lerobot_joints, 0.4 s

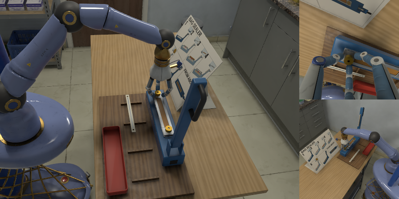R joints -51 42 -32 75 23 69 94, 527 290 109, 0 0 -100, 24 -97 0, 31, tips 0 -24 146, 21 12 147, -20 12 147. Torso joints 456. Base. Camera 619 -518 818, -11 72 -68, 97 21 7
{"j1.pos": -50.8, "j2.pos": 42.3, "j3.pos": -32.0, "j4.pos": 74.8, "j5.pos": 22.6, "j6.pos": 69.3, "j7.pos": 93.6, "grip.pos": 22, "thumb_x.pos": 0.0, "thumb_y.pos": -23.7, "thumb_z.pos": 146.0, "index_x.pos": 20.7, "index_y.pos": 11.5, "index_z.pos": 146.7, "middle_x.pos": -20.4, "middle_y.pos": 12.2, "middle_z.pos": 146.6, "t1.pos": 456.4, "forward.pos": 0.0, "left.pos": 0.0, "turn_left.pos": 0.0}

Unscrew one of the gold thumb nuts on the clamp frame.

{"j1.pos": -56.2, "j2.pos": 45.1, "j3.pos": -42.1, "j4.pos": 75.0, "j5.pos": 29.8, "j6.pos": 71.1, "j7.pos": 139.8, "grip.pos": 22, "thumb_x.pos": 0.0, "thumb_y.pos": -22.9, "thumb_z.pos": 146.2, "index_x.pos": 20.1, "index_y.pos": 11.8, "index_z.pos": 146.8, "middle_x.pos": -21.1, "middle_y.pos": 11.5, "middle_z.pos": 146.5, "t1.pos": 456.4, "forward.pos": 0.1, "left.pos": 0.0, "turn_left.pos": 0.0}
